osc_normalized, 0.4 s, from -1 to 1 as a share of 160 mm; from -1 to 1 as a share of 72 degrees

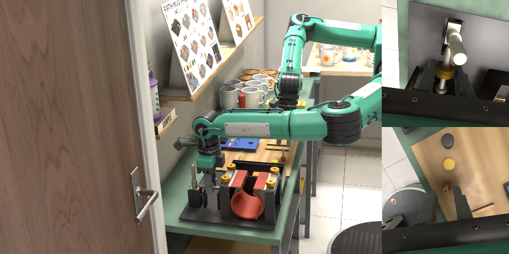R 425 269 84, 4 26 -97, 99 -17 -1, 27. L 566 639 85, 1 0 -100, 9 -100 0, 29. Base. Camera 69 1851 849, 38 -84 -39, -92 -38 -7

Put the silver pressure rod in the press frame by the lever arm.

[0.000, 0.000, 0.000, 0.000, 0.000, 0.000, 0.51, -0.003, -0.001, -0.045, 0.000, 0.000, 0.000, 0.65, 0.000, 0.000, 0.000]
